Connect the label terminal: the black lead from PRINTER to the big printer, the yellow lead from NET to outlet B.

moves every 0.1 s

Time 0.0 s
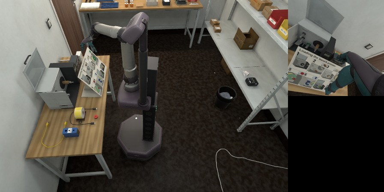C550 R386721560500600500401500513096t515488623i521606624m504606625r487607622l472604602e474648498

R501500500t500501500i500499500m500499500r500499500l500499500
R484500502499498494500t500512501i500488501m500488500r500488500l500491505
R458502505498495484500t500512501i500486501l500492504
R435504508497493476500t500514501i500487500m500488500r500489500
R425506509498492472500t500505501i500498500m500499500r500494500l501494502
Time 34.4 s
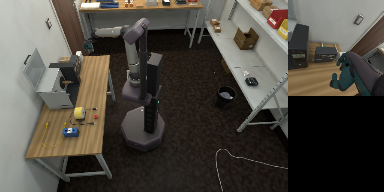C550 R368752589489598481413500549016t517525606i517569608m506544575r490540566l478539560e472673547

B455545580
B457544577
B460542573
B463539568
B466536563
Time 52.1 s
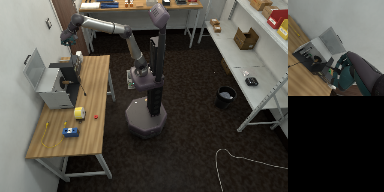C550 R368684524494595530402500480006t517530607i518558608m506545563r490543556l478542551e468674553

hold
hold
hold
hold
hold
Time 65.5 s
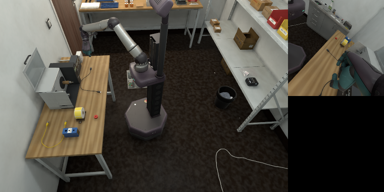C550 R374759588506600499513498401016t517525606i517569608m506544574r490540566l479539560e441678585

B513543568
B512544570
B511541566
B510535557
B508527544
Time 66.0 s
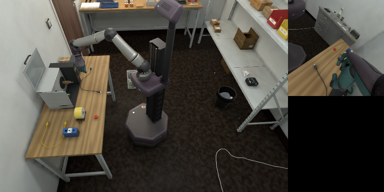C550 R375759533506600501536499407016t517525606i517569608m506544574r490540566l479539560e440678546

B505517528
hold
hold
hold
hold
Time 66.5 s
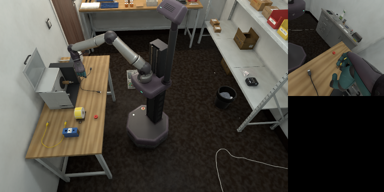C550 R377759522506600501540499408016t517525606i517569608m506544574r490540566l479539560e441678539

hold
hold
hold
hold
R515504499502510494500
R529510499504520487500
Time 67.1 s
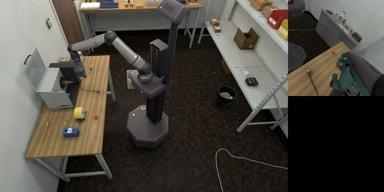C550 R377759522507600501538498408016t517525606i517569608m506544574r490540566l479539560e441678539

R541514499505527482500
R544516499505530479500
R542517500503530479500
R536521503501530479500
R517528510500526482500
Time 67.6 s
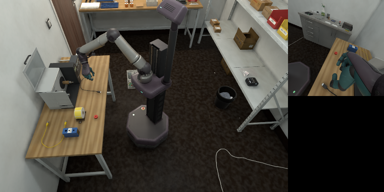C550 R395766522535594499498499400016t517525606i517569608m506544574r490540566l479539560e447672539

R496536517499521485500
R478545520499513491500
R470553519499507495500
R475561513
R485568508
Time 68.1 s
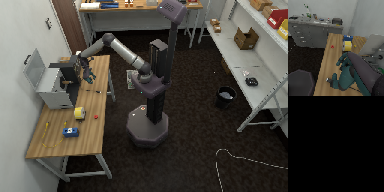C550 R388785529547587489478500402016t517525606i517569608m506544574r490540566l479539560e435688545

R494572503
R499570501e478545506
R501550500e485532502
hold
hold
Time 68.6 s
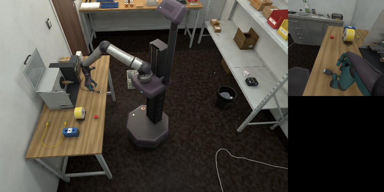C550 R387809529547587489478500402016t517525606i517569608m506544574r490540566l479539560e426704547

hold
hold
hold
R507509499
R513517498
R516523497500501500500
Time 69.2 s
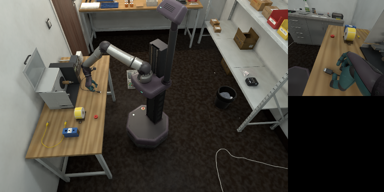C550 R387811529547588490478500402016t517525606i517569608m506544574r490540566l479539560e426705548

R515522497
R511518498
R508515499
R506512499
R505510499
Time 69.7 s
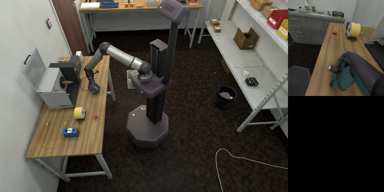C550 R392820528547588489477500403016t517525606i517569608m506544574r490540566l479539560e425708549

hold
R503504500
hold
hold
Rt500504501i500496501
hold
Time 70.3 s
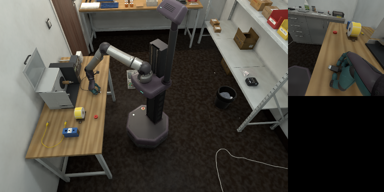C550 R392821528546588489477500403015t518526606i517567607m506544574r490540566l479539560e425709549

Ri500496501
Rt500503500i501495500
hold
Rt499503500i500496500
Rt499498501i500496501
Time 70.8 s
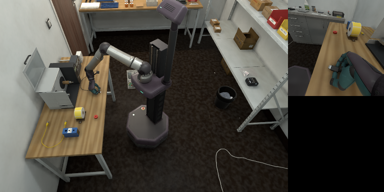C550 R393821528546588489477500403008t518529606i518562607m506544574r490540566l479539560e425709549

Ri500496501
Ri500496501
Ri500496501
Ri500496501
Rt499500500i500501500
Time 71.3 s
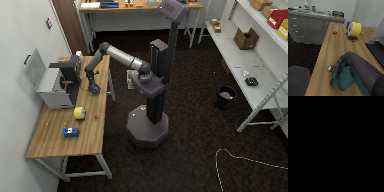C550 R392821528546588489477500403008t518528606i518557607m506544574r490540566l479539560e425709549

Rt499503499i500499499m500500499r500500499l500500499
Rt499505499i500497499m500500497r500500497l501500497
R502502501
Rm500500497r500500497l501501497
Rm500500497r500500497l501501497
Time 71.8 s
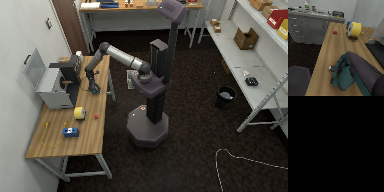C550 R393821528546588489477500403006t518531606i518559607m506544571r490540563l479540556e425709549

hold
R502503500i501495498m500500497r500500497l500500498
hold
Rm500500497r500501497l500500498
hold
Rm500500497r500501498l500501498
R502501500
R502499500m500501498r499501499
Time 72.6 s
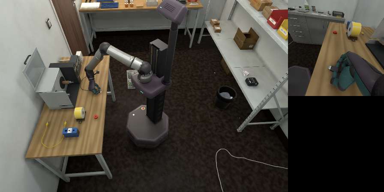C550 R393821528546588489477500403005t518531606i519559607m507544564r490541557l479541552e425709549

R501494501500501500500
R500489502500502500500m500501499r500501499l500501499
R498481504500504499500t500501499r500501499
R495474507500506499500t500499499i501497498m500500501r500501500l500500501
R492466510499509498500m500499503r500500502l501499502
